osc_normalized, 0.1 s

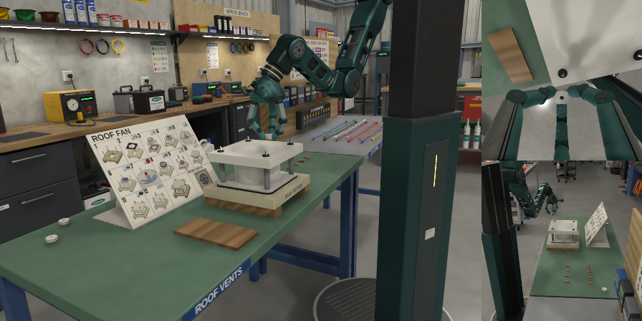R 9 480 1039, 0 -1 -100, -27 -96 1, 22, tips 0 -20 151, 17 10 151, -16 9 151. Base. Camera -839 1011 1233, 86 -44 -26, -47 -88 -6

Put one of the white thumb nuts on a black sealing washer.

[0.017, 0.003, -0.032, 0.013, -0.005, -0.014, 0.90, 0.000, 0.000, 0.000, 0.000, 0.000, 0.000, 0.000, 0.000, 0.000, 0.000, 0.000, 0.000]
